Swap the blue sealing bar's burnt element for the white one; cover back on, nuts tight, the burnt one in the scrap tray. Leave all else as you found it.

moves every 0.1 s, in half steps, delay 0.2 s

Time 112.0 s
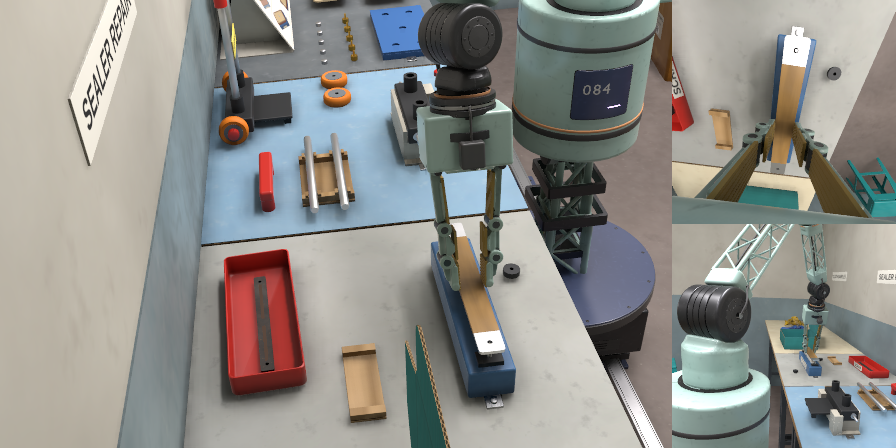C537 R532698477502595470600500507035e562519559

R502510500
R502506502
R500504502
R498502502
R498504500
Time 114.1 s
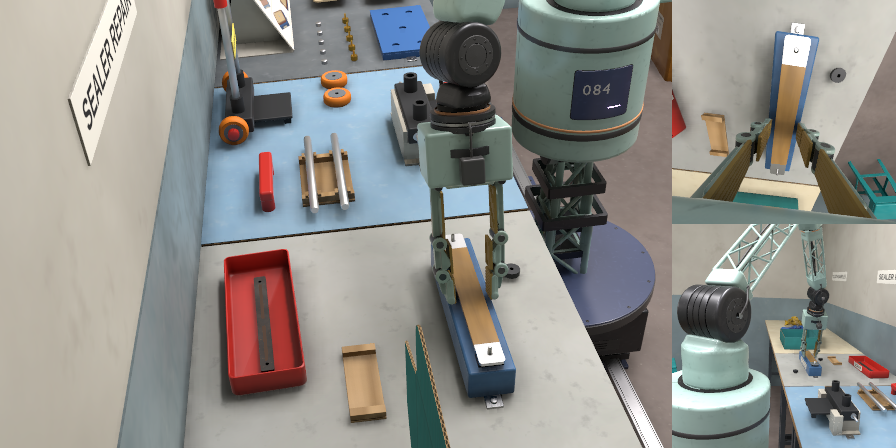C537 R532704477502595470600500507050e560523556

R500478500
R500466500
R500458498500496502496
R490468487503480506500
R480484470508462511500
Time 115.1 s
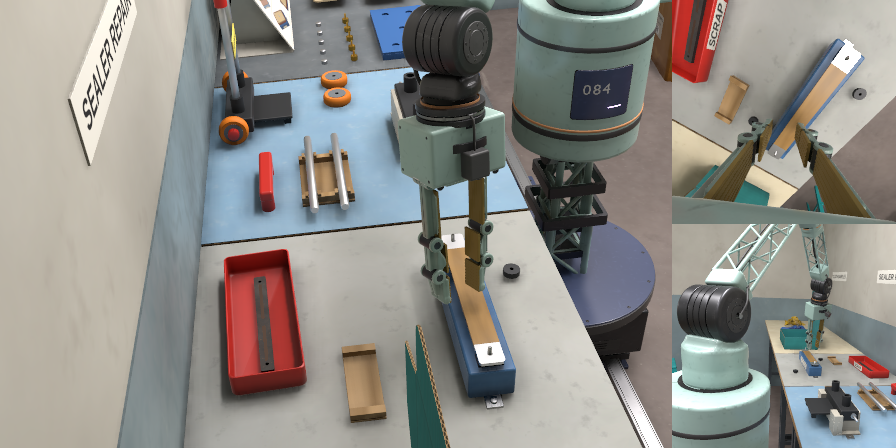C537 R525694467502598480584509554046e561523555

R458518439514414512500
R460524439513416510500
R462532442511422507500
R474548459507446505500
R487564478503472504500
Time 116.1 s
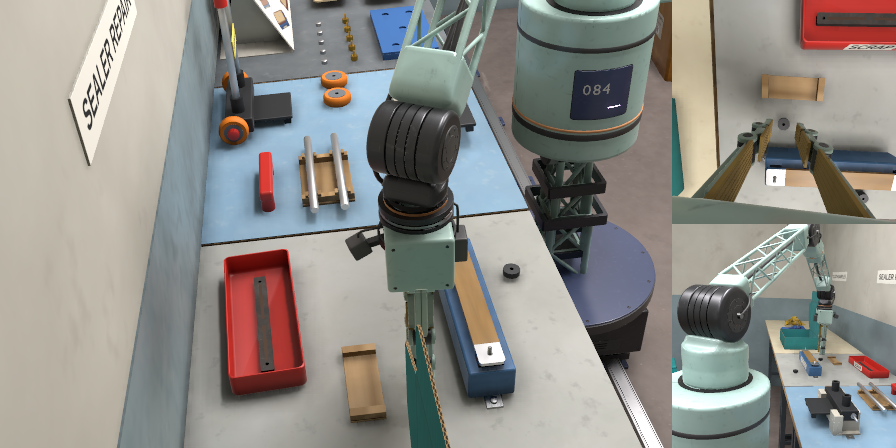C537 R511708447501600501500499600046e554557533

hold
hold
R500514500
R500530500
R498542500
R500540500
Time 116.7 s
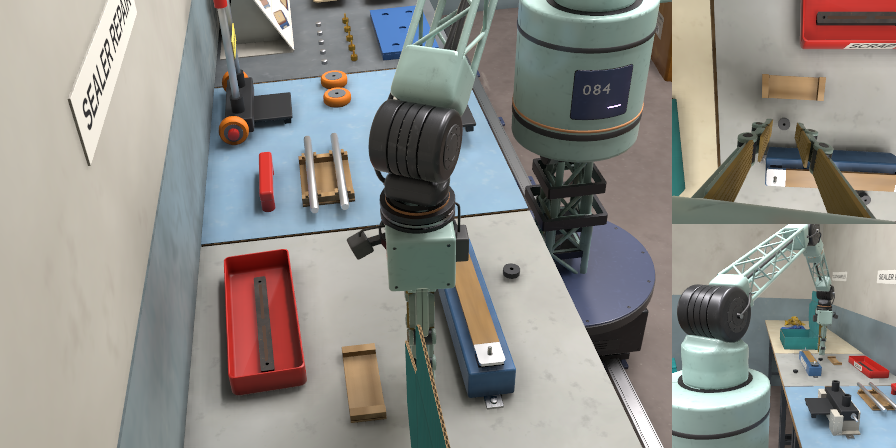C537 R511709447500600500501500600046e555557533

R500530500
R500518500
hold
R500502500
hold
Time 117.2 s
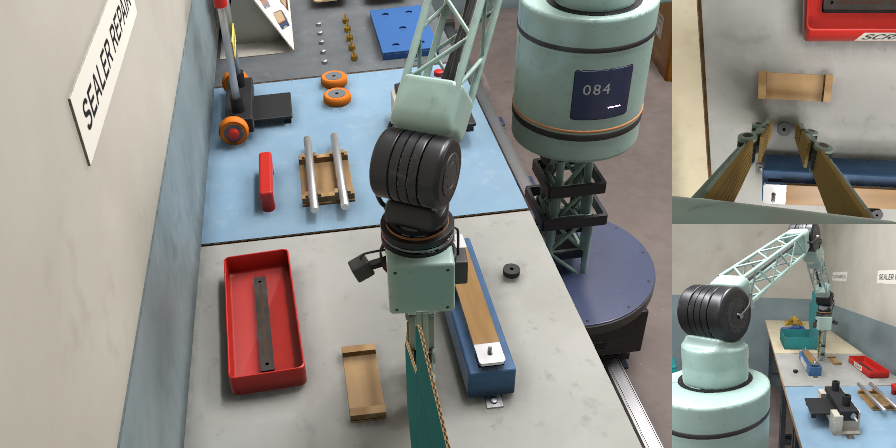C537 R511717447500600500501500600046e553562531

R500500500500500500468
hold
hold
hold
hold
hold
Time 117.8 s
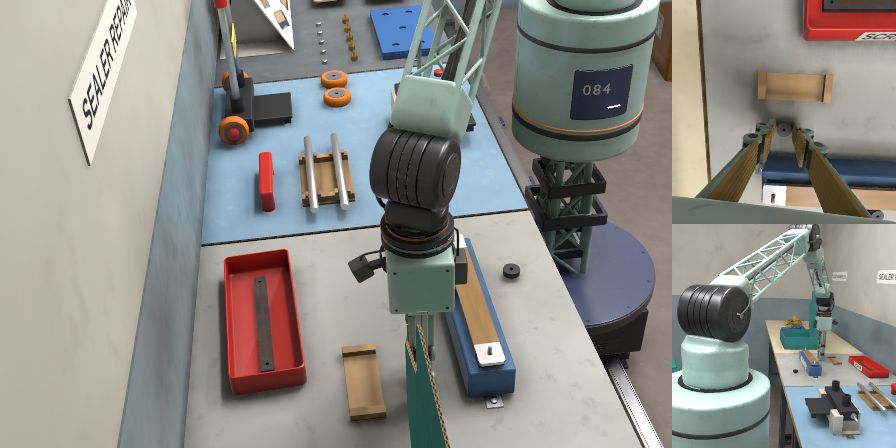C537 R511717447500600500501500600027e553562531

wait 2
R500482500
R500462500
R500432500
R500418500
R502424500502492500500
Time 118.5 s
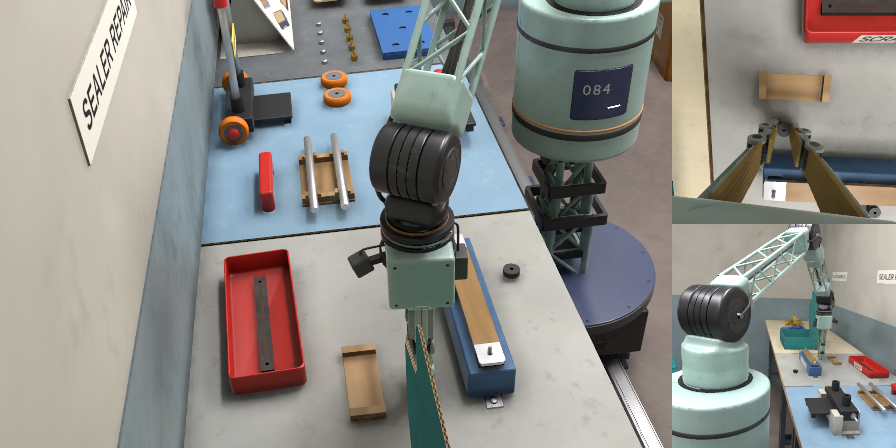C537 R511714447500600500501500600025e554559532

R508442499502482500500
R526462499502464500500
R548468496502446500500
R562476496502432500500
R568488495502426500500
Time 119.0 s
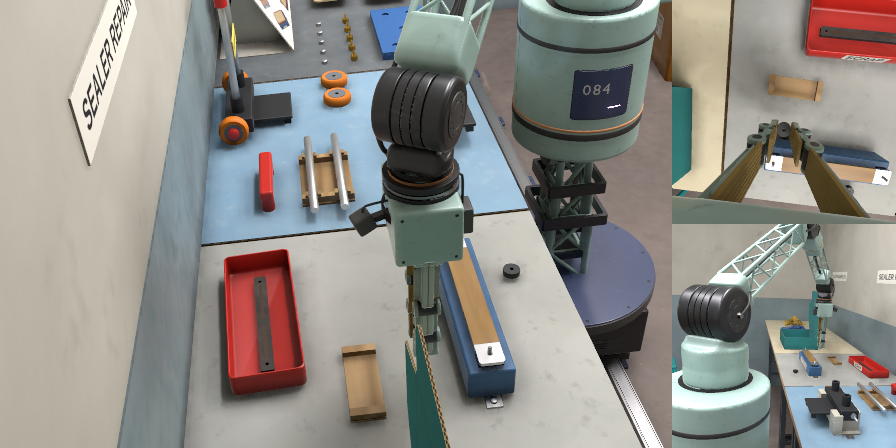C537 R513697447500600500487500599025e557549536

R566498497502426500500
R562506496500428498500
R548514498500442498500
R534514500500458498500
R518514498500478498500
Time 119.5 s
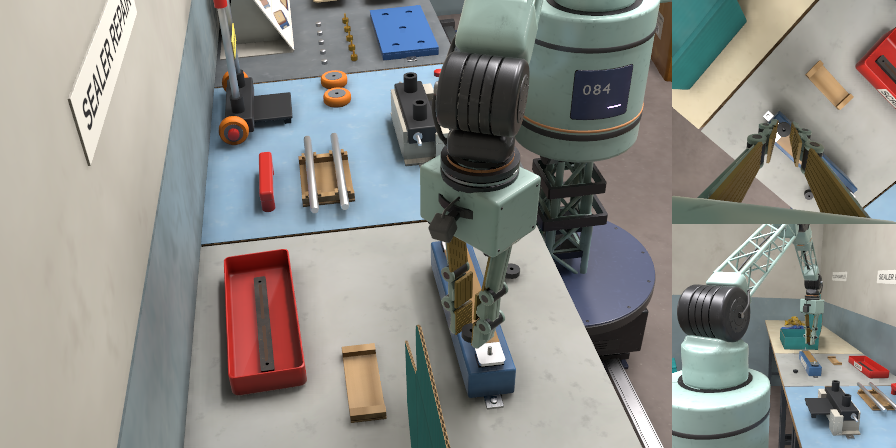C537 R529695445499600500430499571025e568543535

R506510499
R500506500
hold
hold
R500504500
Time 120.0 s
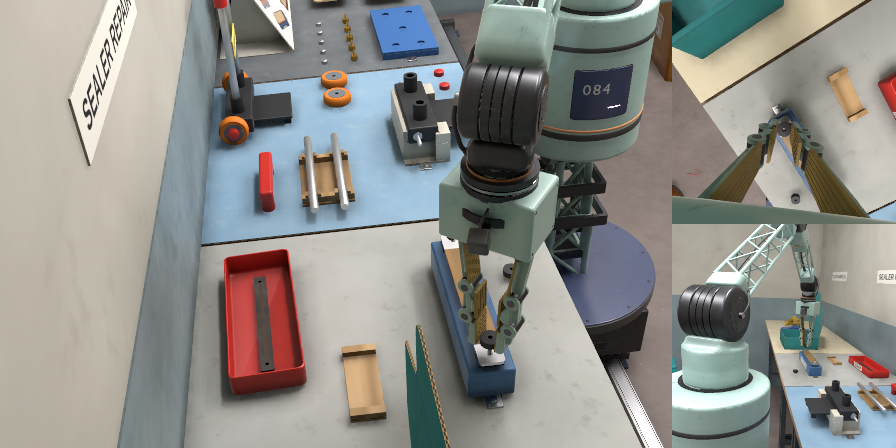C537 R534697445500600500417500556025e570543534

R500506502
R502506502
R502504502
hold
R498504500
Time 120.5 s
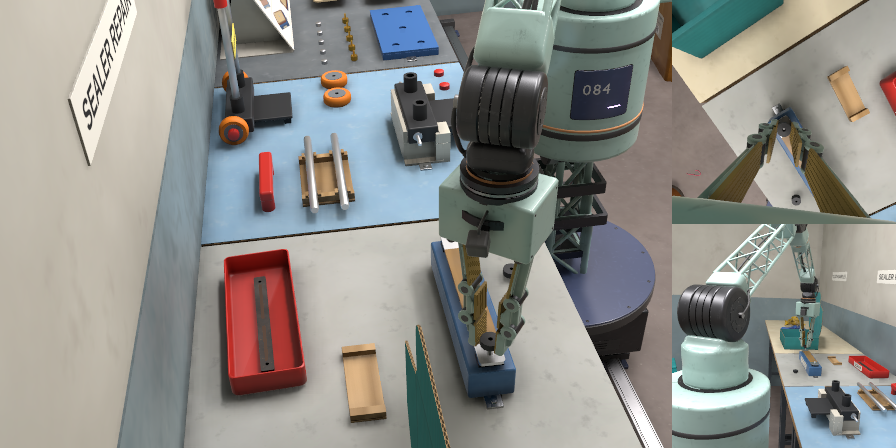C537 R534698445500600500417500556025e569544534

hold
R498504498
R500502498
R502504498
R502510500
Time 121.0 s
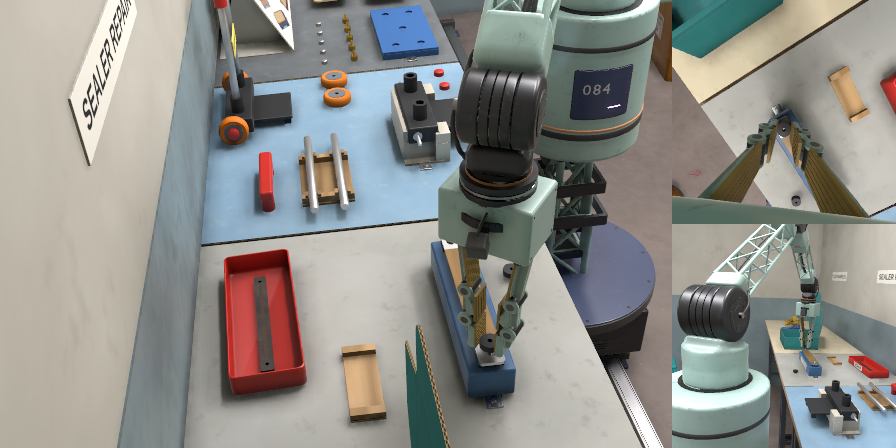C537 R534699445500600500417500556025e569544534

R500514500500504500500
R500512500500534500500
R500504500500566500500
R500504500500582500500
R500504500500586500500
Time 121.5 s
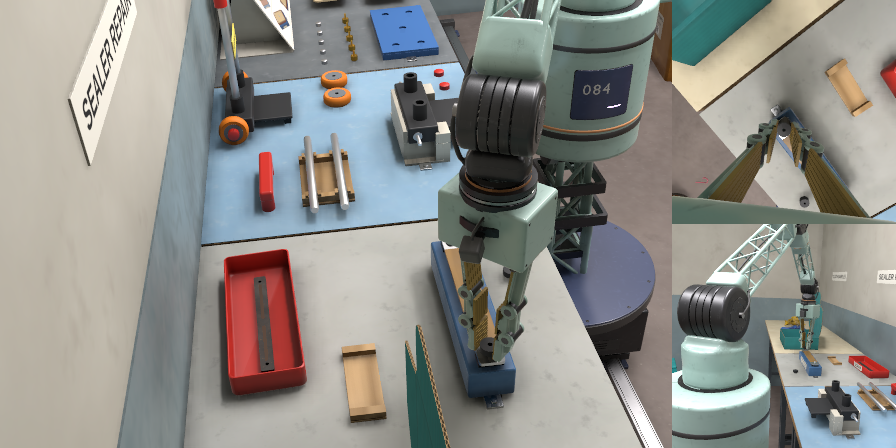C537 R534701445500600500427500568025e569545533

R500504500500586500500
R502504500500586500500
R502504498500586500500
R502504498500584500500
R500504498500586500500
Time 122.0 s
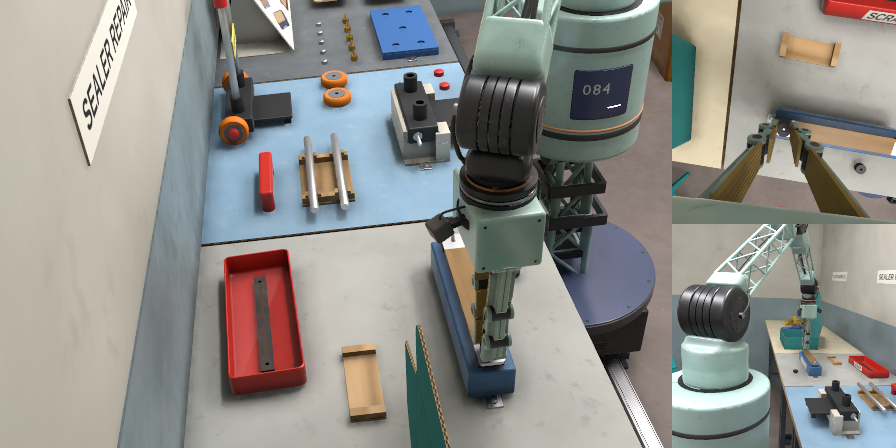C537 R534701445500600500495500600025e569545533

R500504498500586500500
R500504498500586500500
R502504498500586500500
R502504498500584500500
R500504498500586500500
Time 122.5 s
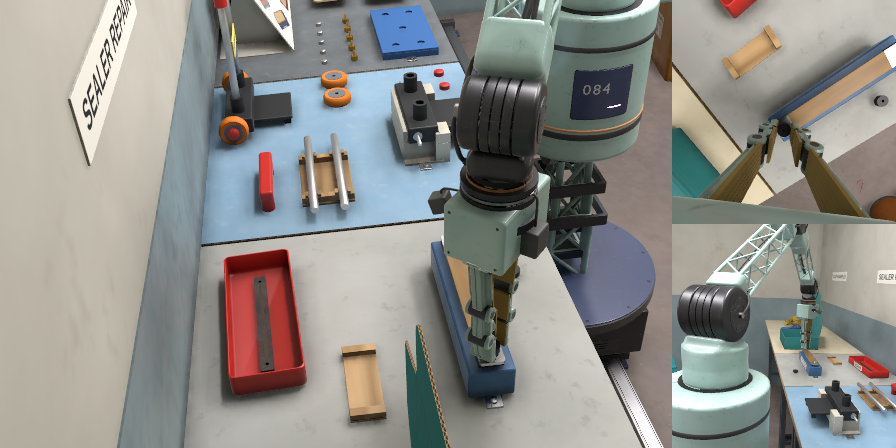C537 R534701446500600500567500574025e569546533

R500504498498586500500
R500504498498586500500
R499504496500586500500
R499504496500586500500
R499504496498586500500
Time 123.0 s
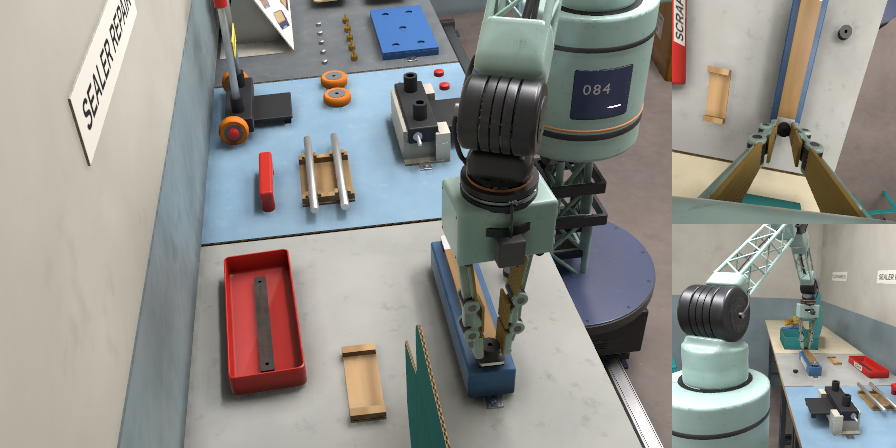C537 R534701446500600500600500507025e569545533

R500504498498584500500
R500504498498584500500
R498504498498586500500
R498504498498586500500
R498504498500586500500
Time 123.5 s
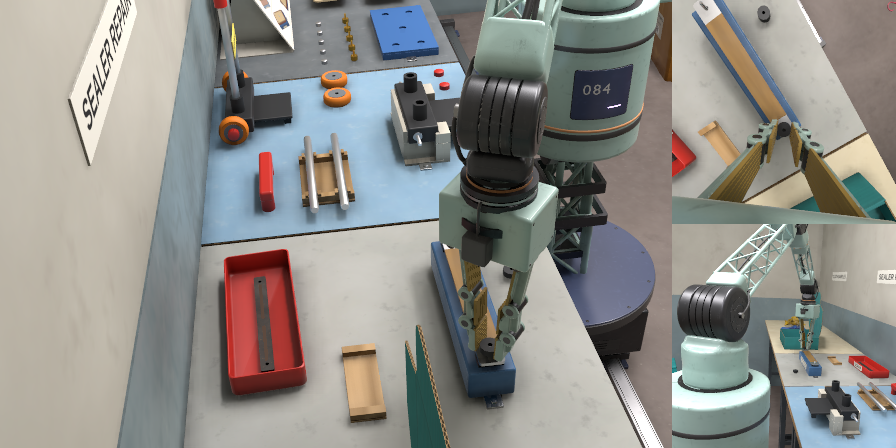C537 R534701446500600500576500435025e569546533

R500504498500586500500
R498504498500586500500
R498504498500586500500
R498504498500586500500
R498504498500586502500
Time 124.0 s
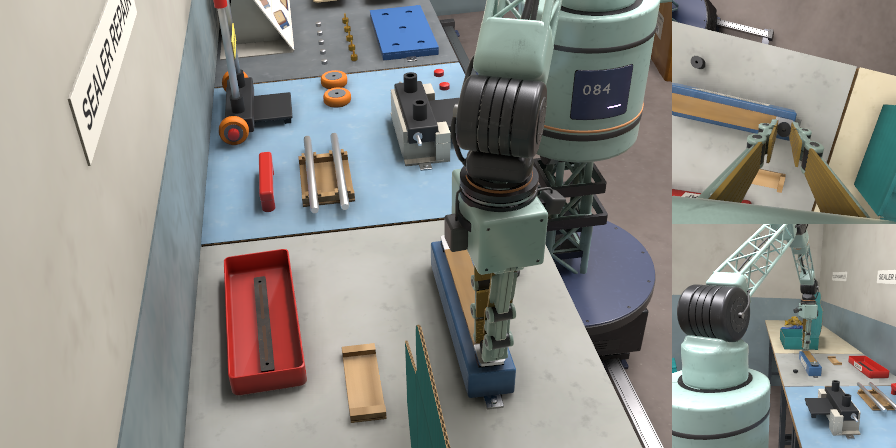C537 R534701445500600500509500400025e569546533

R498504498500586502500
R498504498498584500500
R498504500498586500500
R498504500500586500500
R498504500500586500500
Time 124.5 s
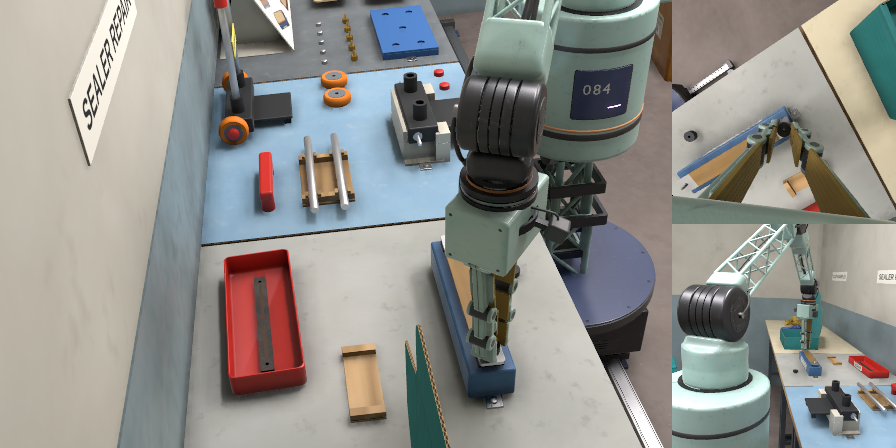C537 R534701445500600500437500423025e569546533

R498504500500586502500
R500504500500586500500
R500504500500584500500
R498504500500574500500
R498504500500544500500
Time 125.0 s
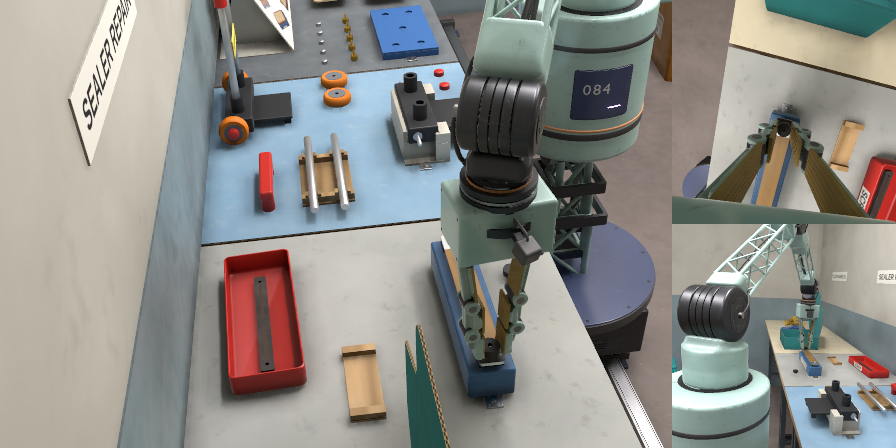C537 R534701445500600500401500489025e569546533

R500504500500516500500
R500504500
hold
R500504500500500500511
hold
hold
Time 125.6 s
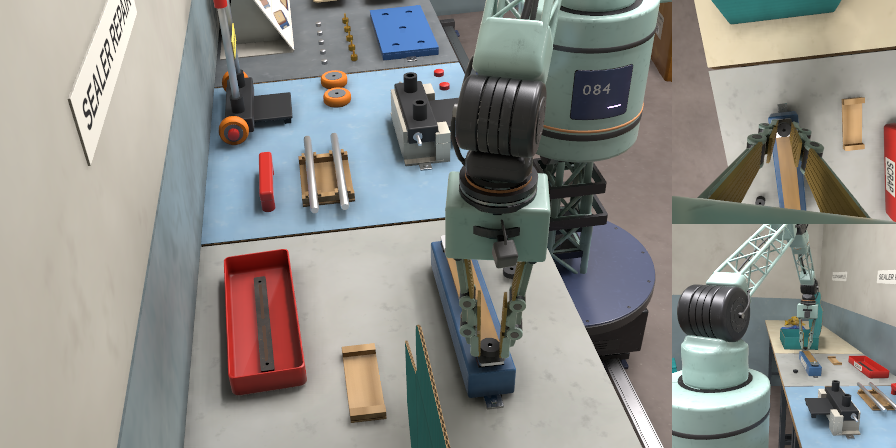C537 R534701445500600500401500517025e569546533

hold
R498498500500490500500
R498498500500460500500
R500500500500432500500
R502500500500418500500
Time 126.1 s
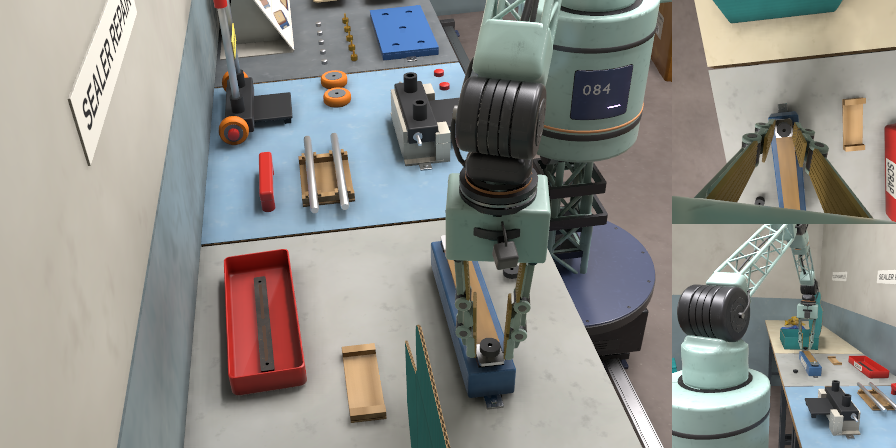C537 R534702445500600500401500514036e569546533

R500500500500416500500
R500500500500416500500
R500500500500416500500
R500500500500416500500
R500500500500416500500
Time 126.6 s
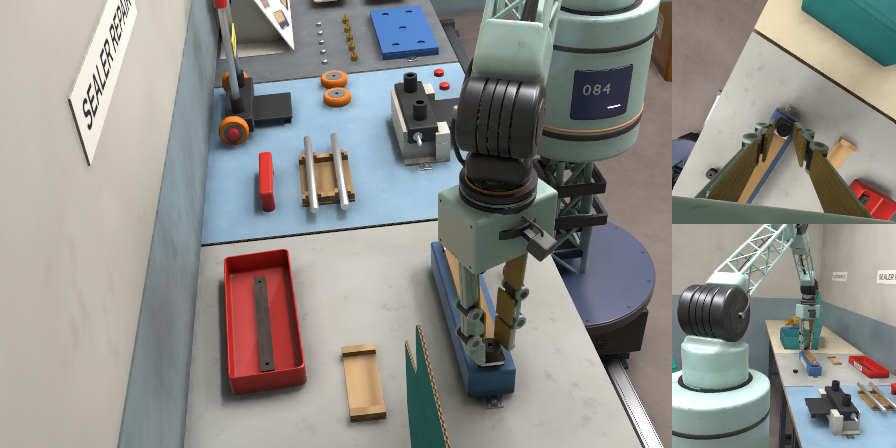C537 R534702445500600500415500447036e569546533

R500500500500418500500
R500500498500416500500
R500498500500416500500
R500500500500418500500
R500500500500418500500
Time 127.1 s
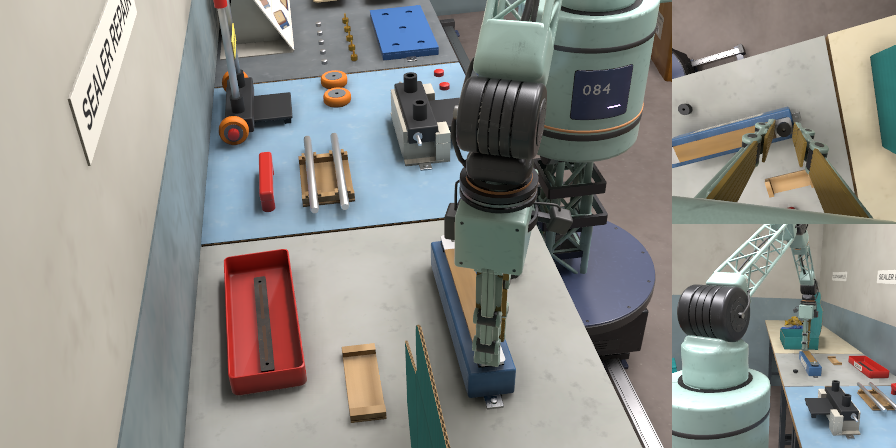C537 R534702445500600500476500403036e569546533

R500500500500418500500
R500500500500416500500
R500498500500416500500
R500500500500416500500
R500500500500416500500
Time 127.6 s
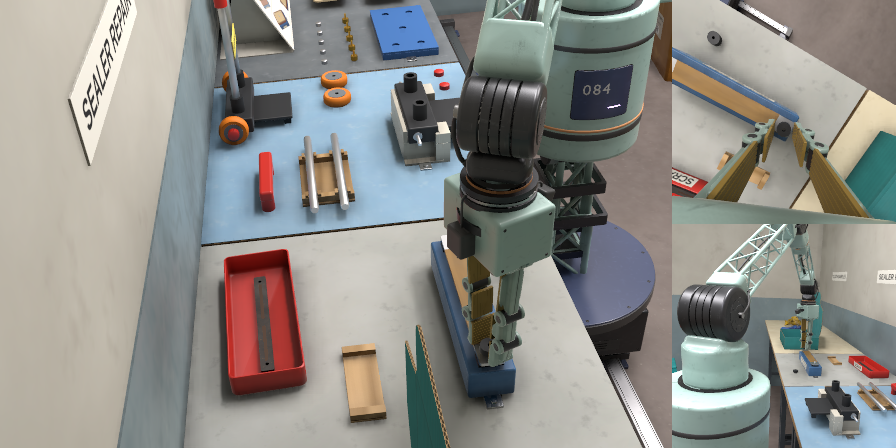C537 R534701445500600500550500413036e569546533

R500500500500418500500
R500500500500418500500
R500500500500416500500
R500500500500416500500
R500500500500418500500
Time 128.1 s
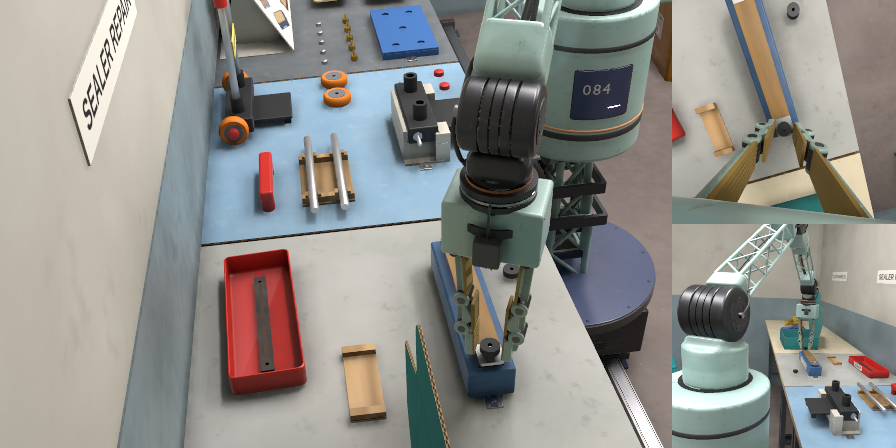C537 R534701445500600500596500472036e569546533

R500500500500418500500
R500500500500416500500
R500500500500416500500
R500498500500416500500
R500498500500418500500
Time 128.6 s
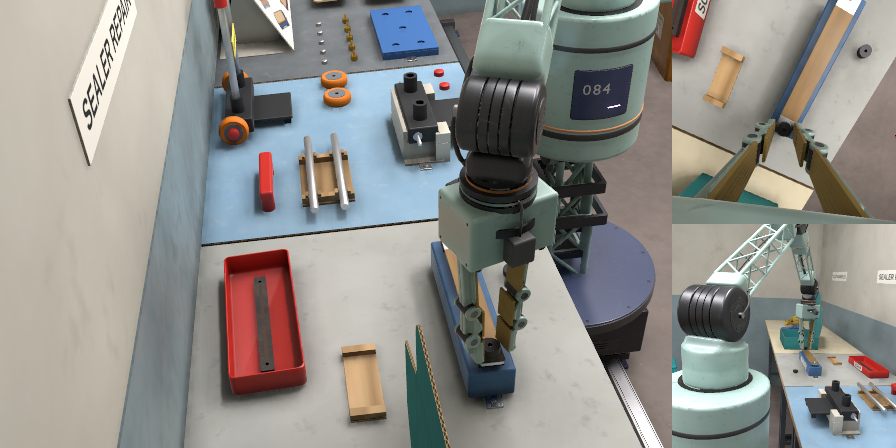C537 R534701445500600500589500546036e569546533

R500500500500418500500
R500500500500416500500
R500500500500432500478
R500500500500464500500
hold
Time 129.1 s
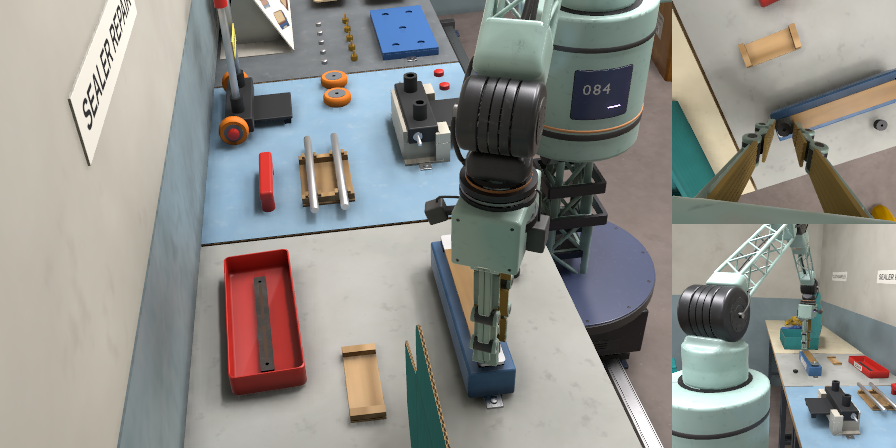C537 R534701445500600500532500595036e569546533

hold
hold
hold
R500500498500516500500
R500500498500548500500
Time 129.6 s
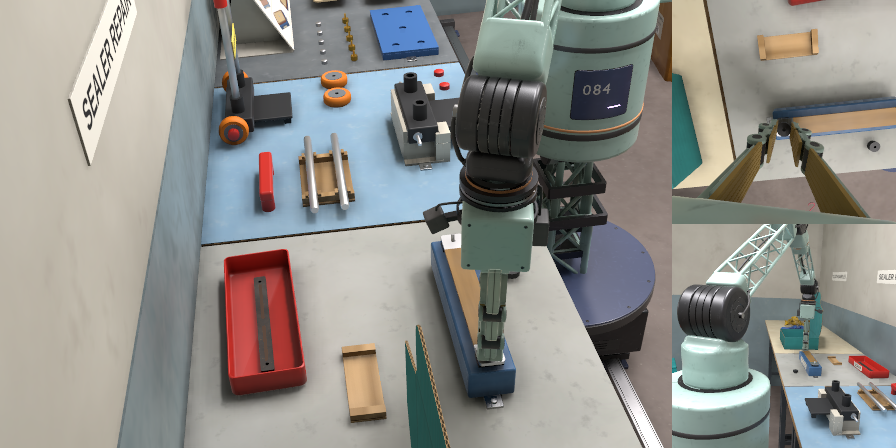C537 R534701445500600500516500599025e569546533

R500500498500574500500
R500500498500584500500
R500500498500584500500
R500500498500584500500
R500500498500584500500
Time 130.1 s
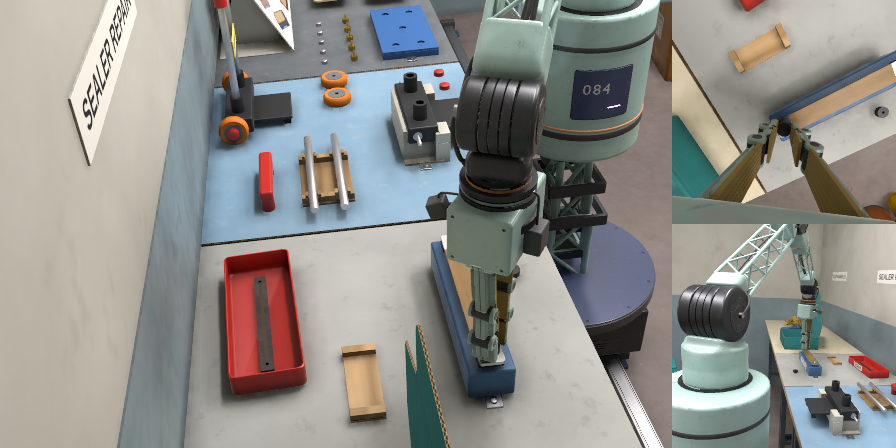C537 R534701445500600500558500582025e569546533

R500500498500586500500
R500500498500586500500
R500500498500586500500
R500500498500584500500
R500500498500584500500
